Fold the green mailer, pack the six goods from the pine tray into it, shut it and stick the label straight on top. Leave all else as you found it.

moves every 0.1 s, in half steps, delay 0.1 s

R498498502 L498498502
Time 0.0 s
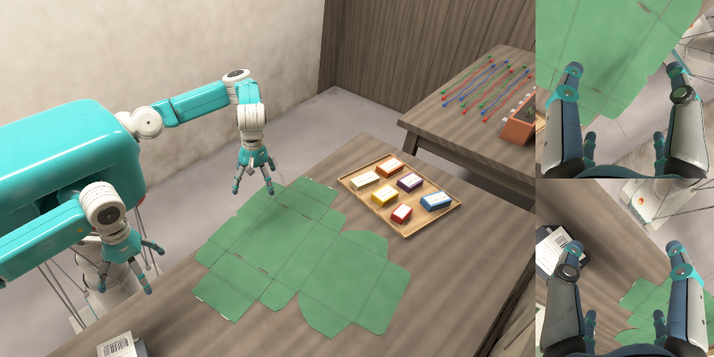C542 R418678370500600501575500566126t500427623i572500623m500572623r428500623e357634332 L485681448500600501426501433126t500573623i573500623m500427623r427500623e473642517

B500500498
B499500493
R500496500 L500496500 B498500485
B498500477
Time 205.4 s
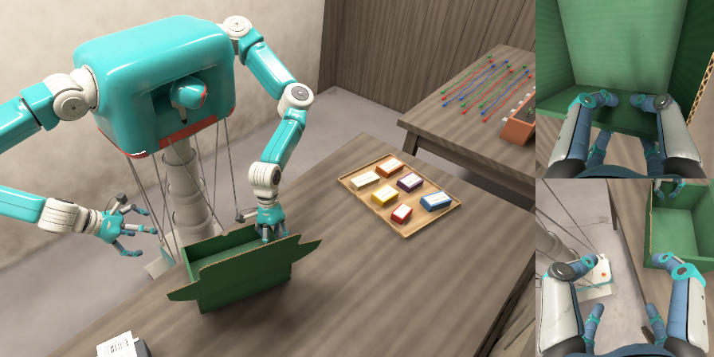C542 R410690406563570534491550414091t500448623i553500623m500553623r447500623e311628404 L496711416509597476408517534025t500521623i521500621m500482622r482500621e517645496

Lt500506500i505500501m500492501r492500501
Li501500501r496500501
hold
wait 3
L498480502t500502500i502500500m500497500r497500500
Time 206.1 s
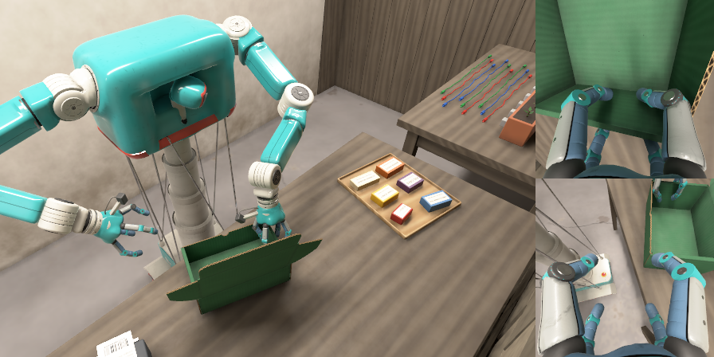C542 R410690406563570534491550414091t500448623i553500623m500553623r447500623e311628404 L496712416509597476408517534045t500529623i529500623m500471623r471500623e517645496

L496450506
L496428512t500505500i505500500m500495500r495500500
L498424518502500500500
L508436538504496502500t500504500i505500500m500495500r495500500
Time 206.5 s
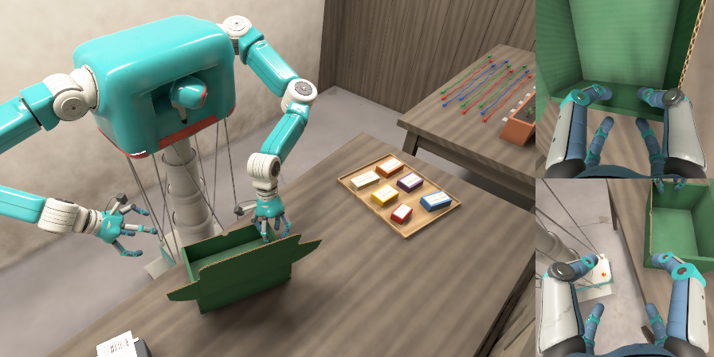C542 R410690406563570534491550414091t500448623i553500623m500553623r447500623e311628404 L496703418509597476408517534050t500532623i531500623m500468623r468500623e520641497

L525458572506492504500i503500500m500497500r497500500
L541476598508490504500t500503500i504500500m500496500r496500500e561502575
L547486611508488506500
L547490611508486506500t500504500i503500500m500496500r496500500
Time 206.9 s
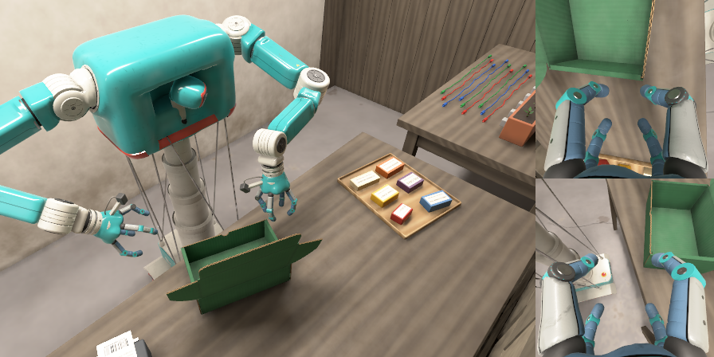C542 R411690406563570534491550414091t500448623i553500623m500553623r447500623e311628404 L501693432508598480406514530058t500536623i536500623m500464623r464500623e531637507

L547490611510486506500
L547490613510488506500t500504500i503500500m500496500r496500500
L549488613510488506500i503500500
L549488613510486506500t500503500i504500500m500497500r497500500
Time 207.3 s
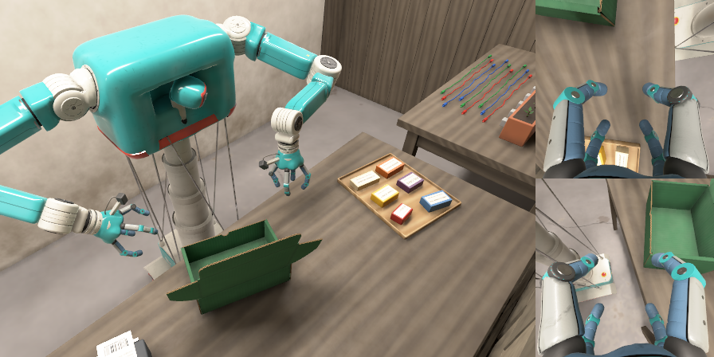C542 R410690406563570534491550414091t500448623i553500623m500553623r447500623e311628404 L511691453506599486403509522065t500539623i539500623m500461623r461500623e542636528

L549488613508486506500
L549490611508488504500t500503500i504500500m500497500r497500500
L549488611510488504500m500497500r497500500
L547488611510486506500t500504500i504500500m500496500r496500500
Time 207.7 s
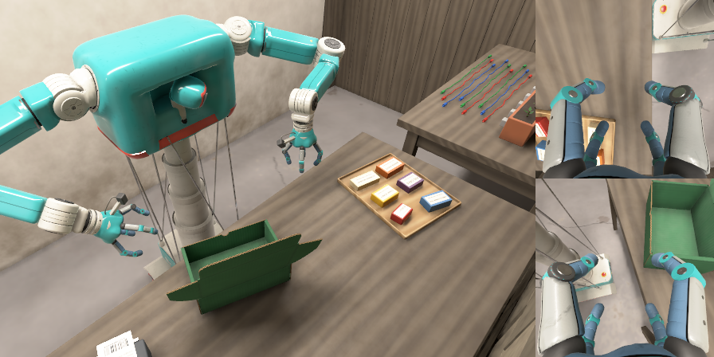C542 R411690406563570534491550414091t500448623i553500623m500553623r447500623e311628404 L523689481503600493401504512072t500543623i543500623m500458623r458500623e547630553

L549488611508486506500
L537492586506490504500
L518494540
hold
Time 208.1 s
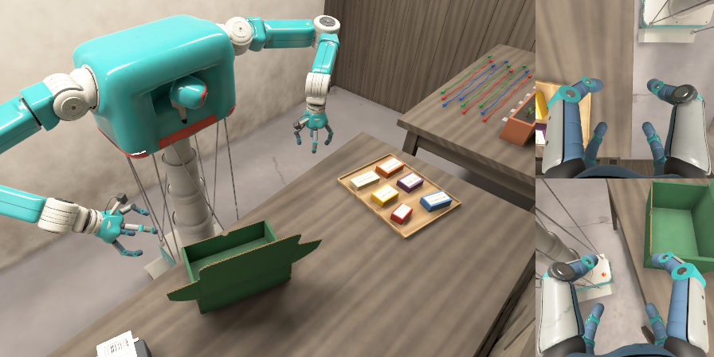C542 R410690406563570534491550414091t500448623i553500623m500553623r447500623e311628404 L533688503499600499400499503079t500546623i546500623m500454623r454500623e545620575

hold
hold
hold
hold
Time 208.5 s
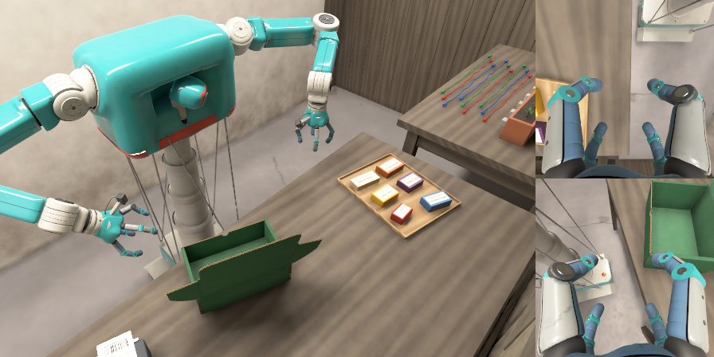C542 R411690406563570534491550414091t500448623i553500623m500553623r447500623e311628404 L534687504499600500400499503079t500546623i546500623m500454623r454500623e545620575

R500510500e500518502 L500510500e498522500
R500526500e498540504 L500526502e498548502
R498540502e498554506 L498540502e498560502
R498542502e498554504 L498542500e500560500
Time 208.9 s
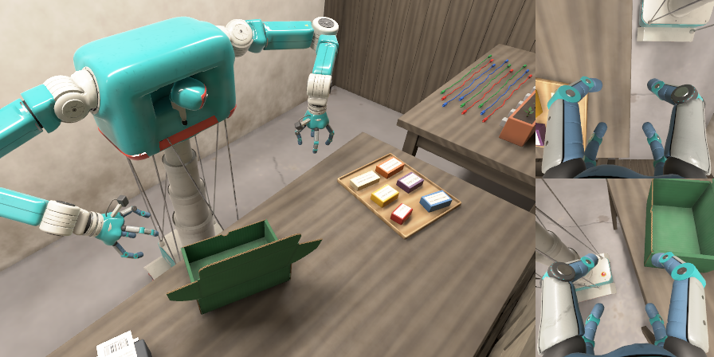C542 R410692406563570534491550414091t500448623i553500623m500553623r447500623e310632404 L534689504499600500400499503079t500546623i546500623m500454623r454500623e545625576

R500536500e500550502 L498536500e500556500
R500524500e500538502 L500524500e498540500
Re500520504 Le500518500
hold
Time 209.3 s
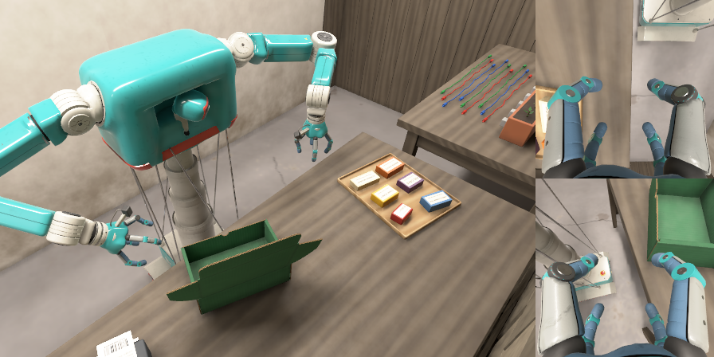C542 R410702406563570534490550414091t500448623i553500623m500553623r447500623e310643405 L534699504499600500400499503079t500546623i546500623m500454623r454500623e545636576

hold
hold
hold
B501500498
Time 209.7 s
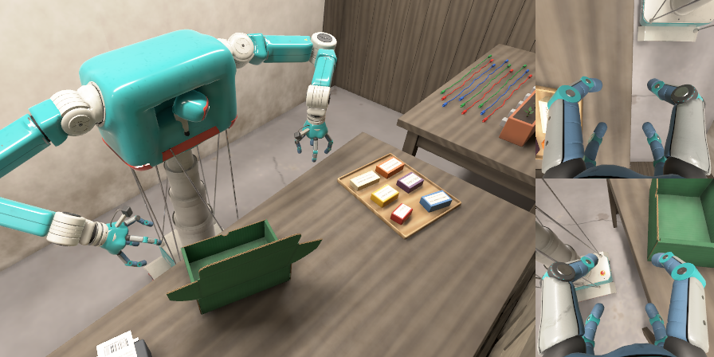C542 R410702406563570534490550414091t500448623i553500623m500553623r447500623e310643406 L534699504499600499400499503079t500546623i546500623m500454623r454500623e545637576

B508500489
B518500473
B528499456
R500500498 B537499442
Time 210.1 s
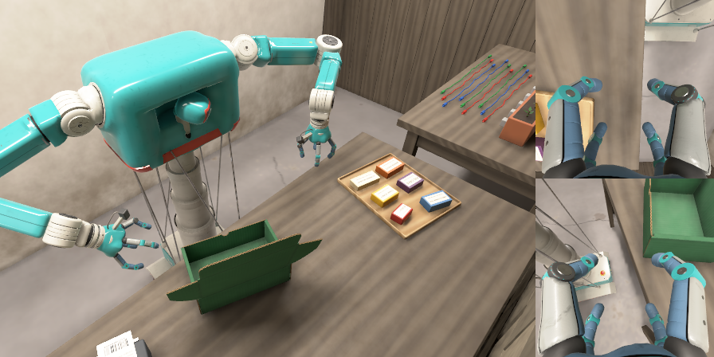C542 R409702402564570531487550414091t500448623i553500623m500553623r447500623e309643406 L537699494499600499400499507079t500546623i546500623m500454623r454500623e549637569

L500498498 B543498434
B545496431
B543496434
B540494447
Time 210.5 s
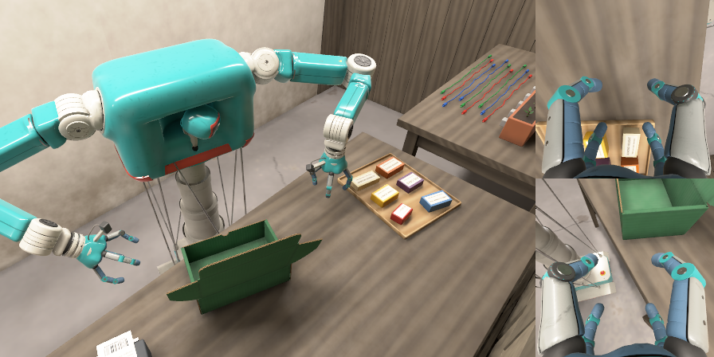C542 R401702393569570519472550418091t500448623i553500623m500553623r447500623e303643414 L543699461499600500403499524079t500546623i546500623m500454623r454500623e570637529

B533493468
B522492487
R500496502 L500496506 B511490505
hold
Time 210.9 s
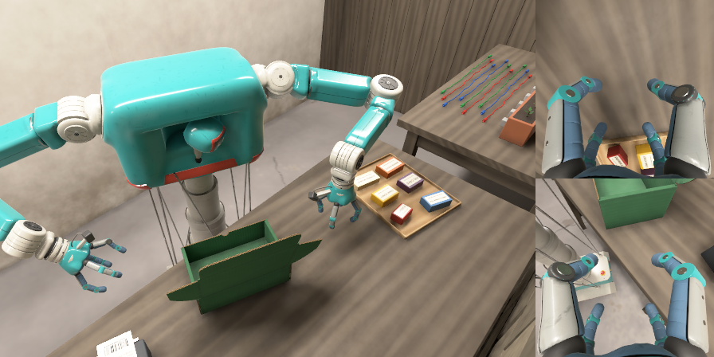C542 R393702385571570508459550424091t500448623i553500623m500553623r447500623e299643423 L544699430499600500408499540079t500546623i546500623m500454623r454500623e581637493

L498496506500500500500
hold
hold
R500498502
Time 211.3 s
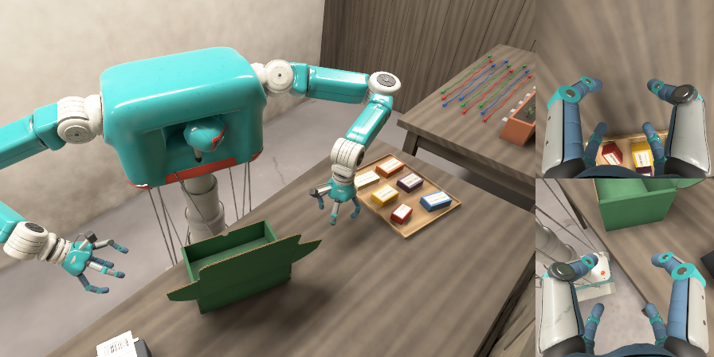C542 R395702385571570510461550423091t500448623i553500623m500553623r447500623e301643420 L545699433499600500407499538079t500546623i546500623m500454623r454500623e581637496

hold
hold
L528496508500470500500 B500500500
L558494515500440500500m500499500r499500500
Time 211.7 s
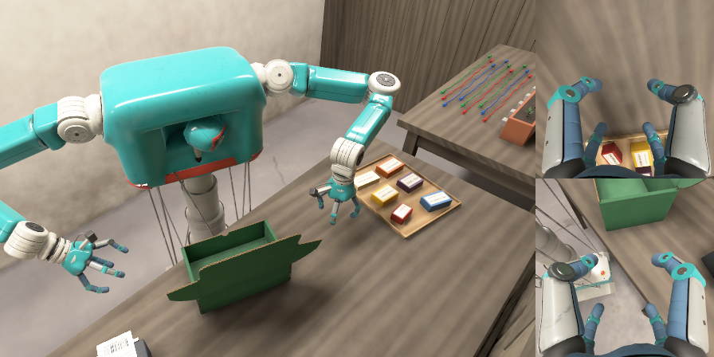C542 R395702385571570510461550423091t500448623i553500623m500553623r447500623e301643420 L545699433499600500407499538079t500546623i546500623m500454623r454500623e581637496

L566492521498430500500
L568496517500430500500
L568496515500430500500
L566494517500432498500i501500500
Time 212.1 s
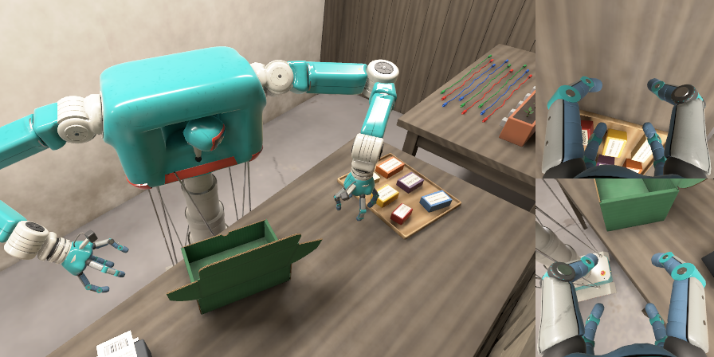C542 R395702385571570510461550423091t500448623i553500623m500553623r447500623e301643420 L560699437499600500401499483080t500546623i546500623m500453623r453500623e581631505

L566494519500432498500
L566494517500432500500
L566494517500430500500
L566494517500430500500t500501500m500499500r499500500
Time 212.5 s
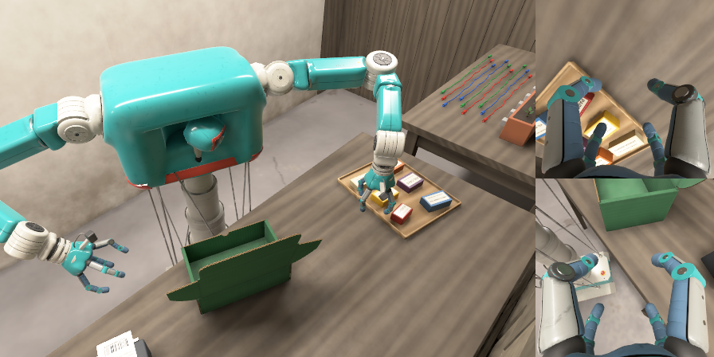C542 R395702385571570510461550423091t500448623i553500623m500553623r447500623e301643420 L575698440499600500423499436080t500546623i547500623m500453623r453500623e581627511

L568494517498430498500
L568494517498432498500
L566496517500432500500
L562502517500434500500
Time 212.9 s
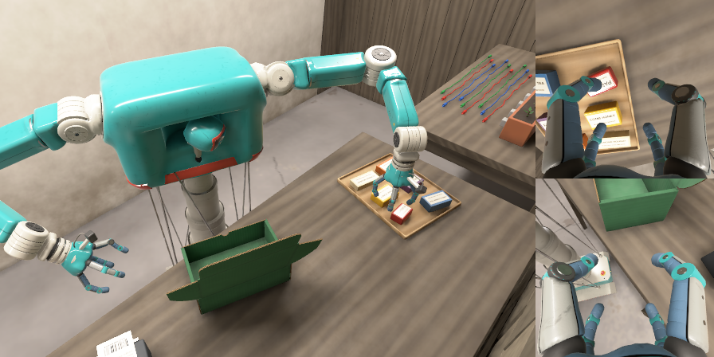C542 R395702385571570510461550423091t500448623i553500623m500553623r447500623e301643420 L590697444500600500467500406081t500547623i547500623m500453623r453500623e580624514

L548520513500450500500
L532536508500468500500
L516528506500484500500
hold
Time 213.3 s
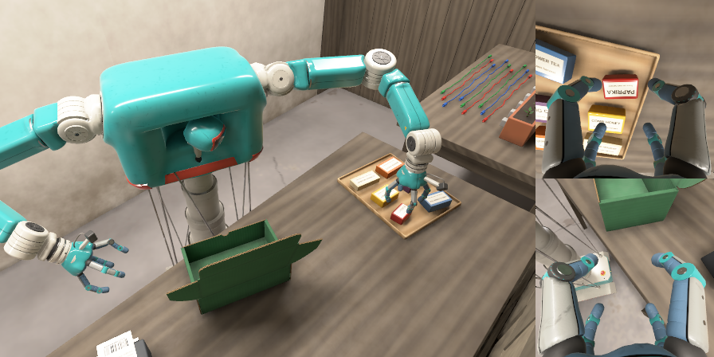C542 R395702385571570510461550423091t500448623i553500623m500553623r447500623e301643420 L598702446499600500499500400081t500547623i547500623m500453623r453500623e580627513

hold
hold
L502524502500500498500
L504550504
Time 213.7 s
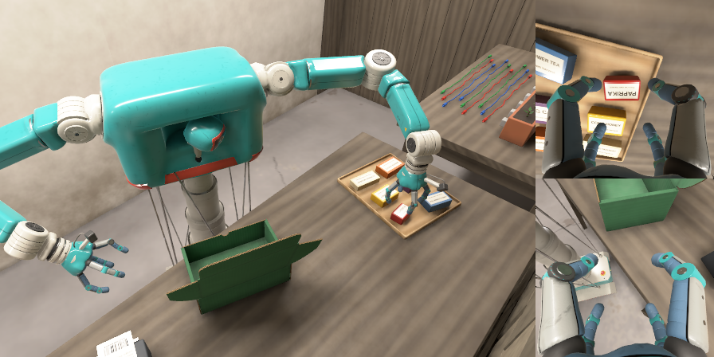C542 R395702385571570510461550423091t500448623i553500623m500553623r447500623e301643420 L599703446499600500501500400081t500547623i547500623m500453623r453500623e580627513

L502554504
L502546504
L500538504
L500532502
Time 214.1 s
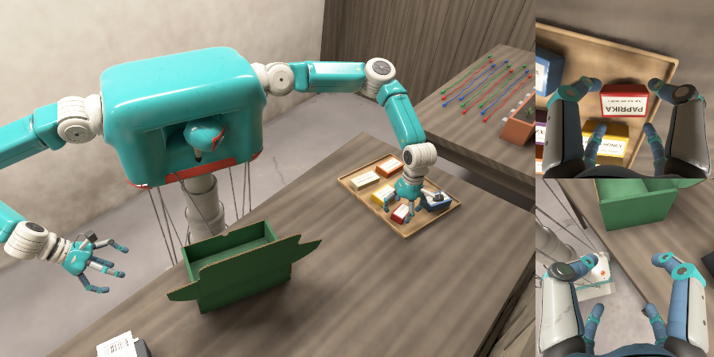C542 R395702385571570510461550423091t500448623i553500623m500553623r447500623e301643420 L600715447500600500501500400081t500547623i547500623m500453623r453500623e580633512

L500518500
hold
L500498502
Lt500495500i496500500m500504500r504500500
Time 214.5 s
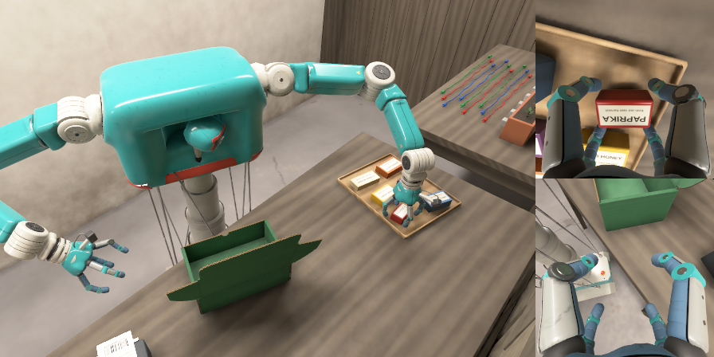C542 R395702385571570510461550423091t500448623i553500623m500553623r447500623e301643420 L600719447500600500501500400081t500547623i547500623m500453623r453500623e580636511

Lt500488500i488500500m500512500r512500500
Lt500488500i488500500m500512500r512500500
Lt500493500i492500500m500508500r508500500
Lt500495499i493500499m500507499r507500499
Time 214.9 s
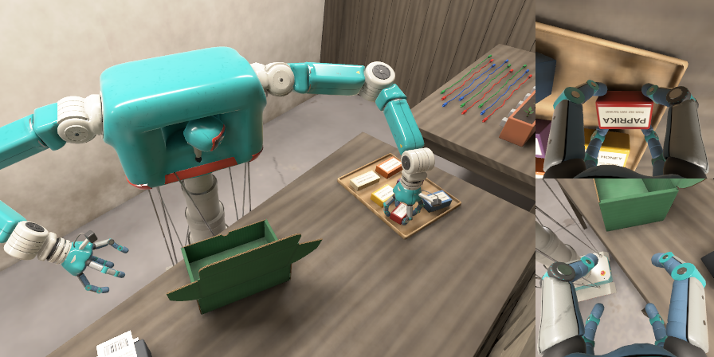C542 R395702385571570510461550423091t500448623i553500623m500553623r447500623e301643420 L600719447500600500501500400062t500537623i538500623m500462623r462500623e580636511

Lt500490497i485500496m500515496r516500496
Lt500484495i476500492m500523492r524500492
Li478500493m500522493
hold
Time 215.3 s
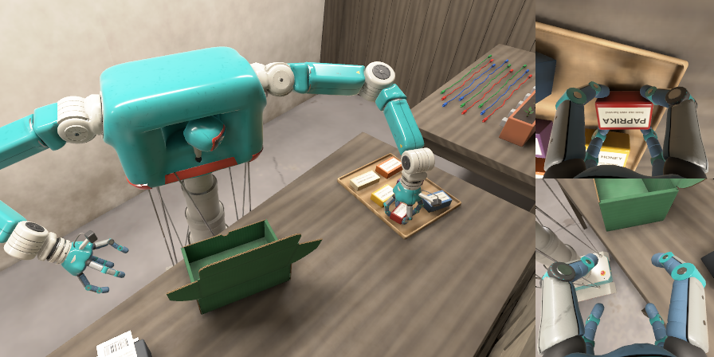C542 R395702385571570510461550423091t500448623i553500623m500553623r447500623e301643420 L600719447500600500501500400058t500535622i535500622m500464622r465500623e580636511

Li480500494r520500494
Lr519500494
hold
hold
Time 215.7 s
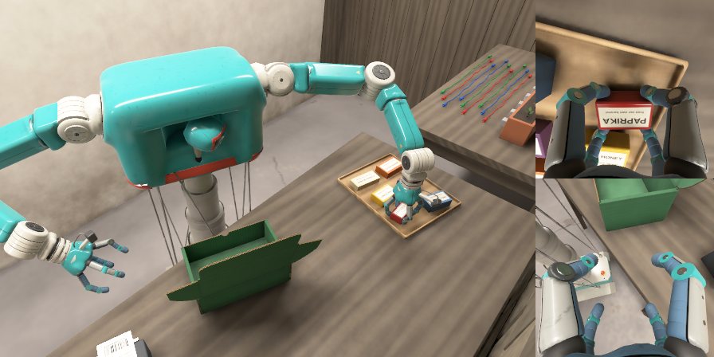C542 R395702385571570510461550423091t500448623i553500623m500553623r447500623e301643420 L600719447500600500501500400057t500535622i534500622m500465622r465500622e580636511

hold
hold
hold
L498478500
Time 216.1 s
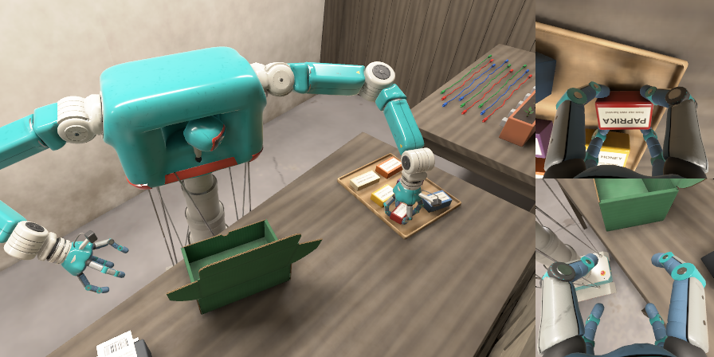C542 R395702385571570510461550423091t500448623i553500623m500553623r447500623e301643420 L600719447500600500501500400057t500535622i535500623m500465622r465500622e580636511

L498456500
L500434500
L498418500
L492412494500502502500
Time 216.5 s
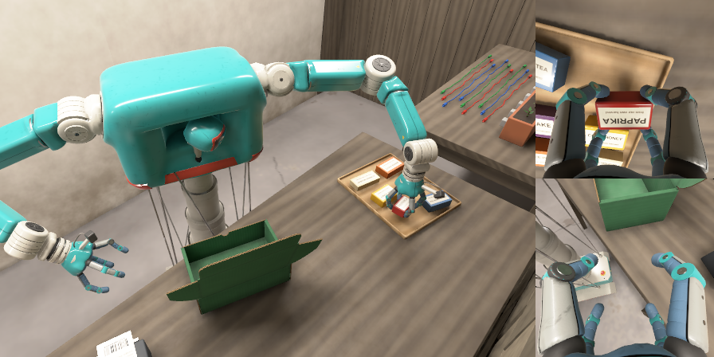C542 R395702385571570510461550423091t500448623i553500623m500553623r447500623e301643420 L600709447500600500501500400057t500535622i535500623m500465622r465500622e580631513

L478418486500510502500
L448442457500530500500
L417470431502548500500
L401488415502556500500
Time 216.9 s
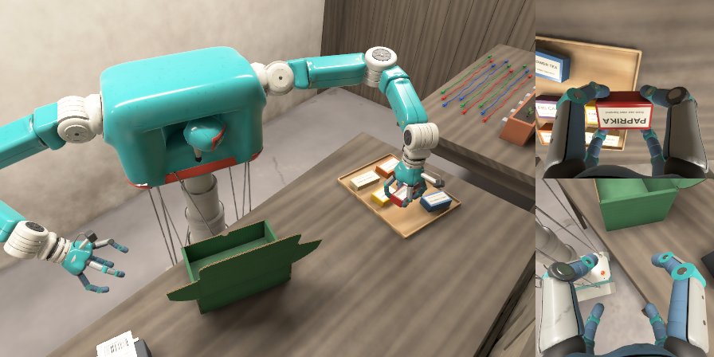C542 R395702385571570510461550423091t500448623i553500623m500553623r447500623e301643420 L592694440500600500485500401057t500535622i535500623m500465622r465500622e580625512

L397496415500558500500
L391498427500560502500
L385496441500560502500
L376498465500560500500e493522440
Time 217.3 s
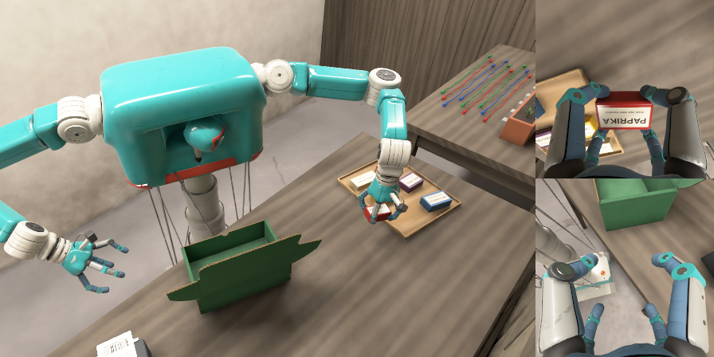C542 R395702385571570510461550423091t500448623i553500623m500553623r447500623e301643420 L568693423500600500444500417057t500535622i535500623m500465622r465500622e581634497

L370498486500560500500
L366498498500560500500i480501494r520501495
L366500502500560500500i480501494r520501495
L368500492500560502500i480501493r520501494
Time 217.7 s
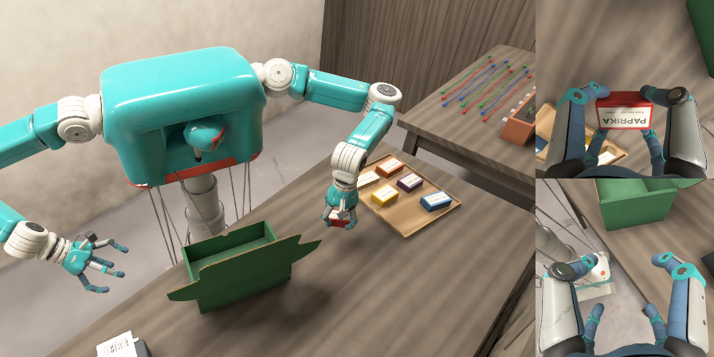C542 R395702385571570510461550423091t500448623i553500623m500553623r447500623e301643420 L540693420500600500413500451057t500535622i535500623m500465622r465500623e579639484

L372498478502558502500i480501494r520501494
L376498461500558500500i480501494r520502494
L377498449500558500500i480502494r520502494
L379498445500558502500i480502494r520502494
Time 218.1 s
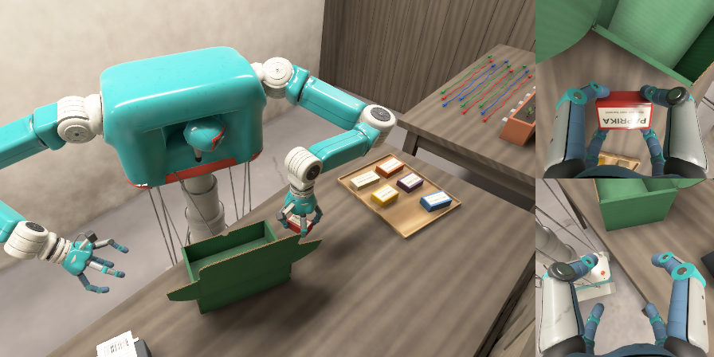C542 R395702385571570510461550423091t500448623i553500623m500553623r447500623e301643420 L512693414500600500400500494057t500535622i535500623m500465622r465500623e570646464

L385500445500556502500i480502494r520502494
L405518453500546500500i480502494r520502494
L428542465498534500500i480502494r520502494
L462562482498520500500i480502494r520502494
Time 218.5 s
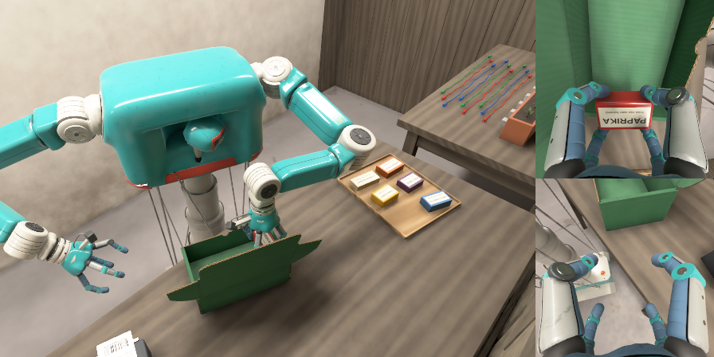C542 R395702385571570510461550423091t500448623i553500623m500553623r447500623e301643420 L491695404500600501404500529057t500535622i535500623m500465622r465500623e553648443

L488570496i480502494r520502494
L500572502i480502494r520502494
L502568502i480502494r520502494
L502552502i480502494r520502494
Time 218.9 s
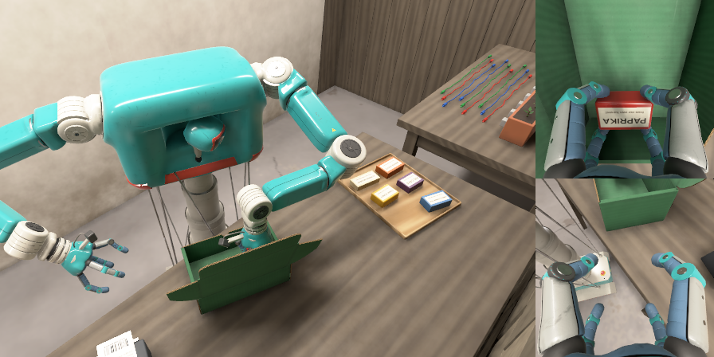C542 R395702385571570510461550423091t500448623i553500623m500553623r447500623e301643420 L486712402500600500407500537057t500535622i535500623m500465622r465500623e547655441

L500534502t500489497i484502496m500516496r515502496
L500514500t500496499i495501499m500505499r505501499
L500502502t500501500i501500500m500499500r499500500
Lt500502500i502500500m500498500r498500500
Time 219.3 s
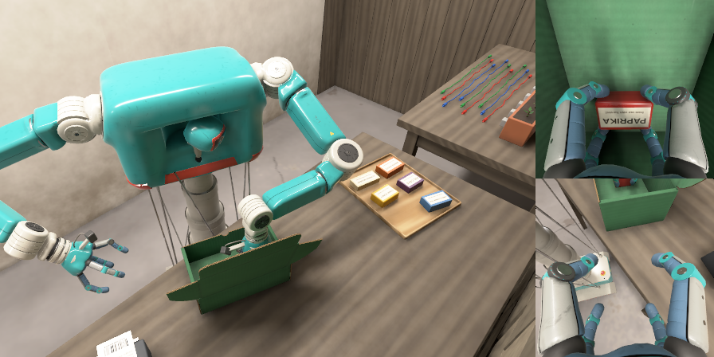C542 R395702385571570510461550423091t500448623i553500623m500553623r447500623e301643420 L486718402500600500407500537058t500536622i535500623m500464623r465500623e546659443

Lt500503500i503500500m500497500r497500500
Lt500504500i504500500m500496500r496500500
Lt500506500i507500500m500494500r493500500
hold
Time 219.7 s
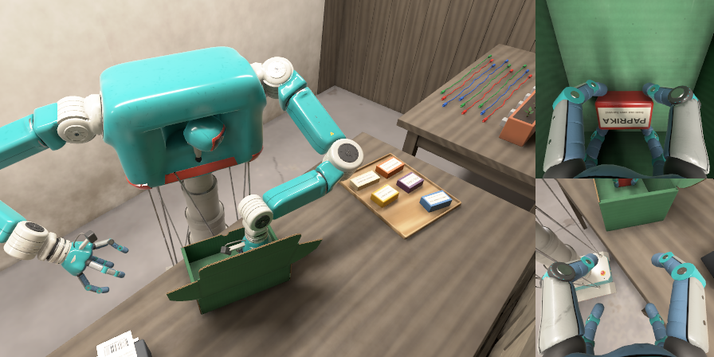C542 R395702385571570510461550423091t500448623i553500623m500553623r447500623e301643420 L486718402500600500407500537066t500540622i539500623m500460623r461500623e547659443

Li504500500m500497500r497500500
Li501500500
hold
hold
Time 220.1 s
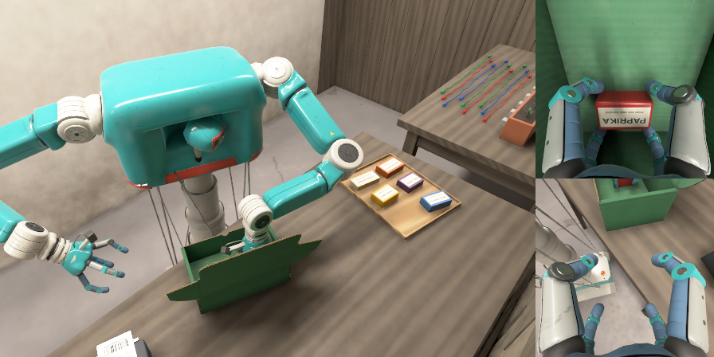C542 R395702385571570510461550423091t500448623i553500623m500553623r447500623e301643420 L486718402500600500407500537074t500544622i544500623m500457623r456500623e547659443

hold
hold
hold
hold
